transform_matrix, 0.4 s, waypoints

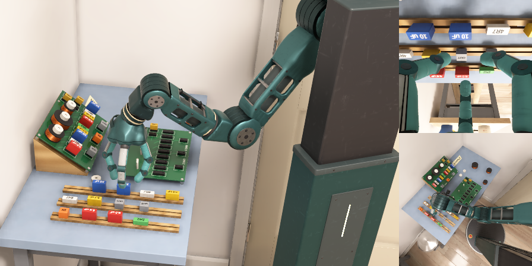R 73 490 80, -24 12 -96, -80 -59 13, 49, tips 0 -33 153, 29 16 152, -28 16 152. Base. Camera -1089 795 949, 79 -33 -52, -35 -93 7
matrix: 0.549 -0.800 -0.241 0.073 -0.802 -0.586 0.119 0.490 -0.237 0.128 -0.963 0.080; gripper: 0.049; thumb: 0.000 -0.033 0.153; index: 0.029 0.016 0.152; middle: -0.028 0.016 0.152
base: 0.000 0.000 0.000

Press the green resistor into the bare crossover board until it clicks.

matrix: 0.521 -0.784 -0.337 -0.031 -0.792 -0.592 0.153 0.479 -0.320 0.187 -0.929 0.059; index: 0.029 0.017 0.152; middle: -0.028 0.017 0.152
